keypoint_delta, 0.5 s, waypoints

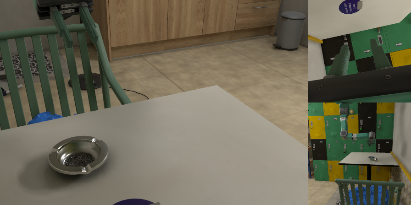R -138 191 596, 43 59 -68, 85 -3 52, 40. Base. Camera 1184, 1 49 87, 100 -1 0

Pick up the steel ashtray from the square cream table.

R500624500
